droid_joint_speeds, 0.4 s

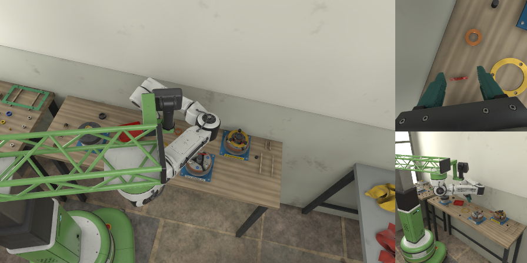R joints -35 81 -96 101 -117 99 125, 430 462 79, 36 7 -93, 20 -98 1, 61. Torso joints 417. Base. Camera 374 -378 1313, 16 52 -84, 98 -15 10

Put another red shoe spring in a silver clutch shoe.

[-0.09, -0.05, -0.06, -0.11, -0.06, -0.02, 0.10, 0.35, 0.000, 0.000, 0.000, 0.000]
